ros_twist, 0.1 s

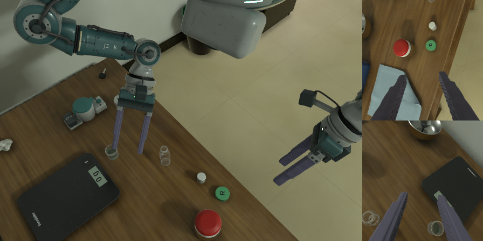R 244 -218 127, 66 -17 -73, -1 -97 23, 50. L 306 132 187, 17 -48 -86, -87 34 -35, 54. Camera 606 -47 791, -56 -6 -83, -9 100 -2

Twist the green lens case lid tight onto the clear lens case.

right_twist: {linear: {x: -0.131, y: -0.129, z: 0.058}, angular: {x: 0.16, y: -0.96, z: -0.54}}
right_gripper: {position: 0.046}
left_twist: {linear: {x: -0.020, y: -0.180, z: -0.055}, angular: {x: 0.88, y: 0.18, z: -0.32}}
left_gripper: {position: 0.054}
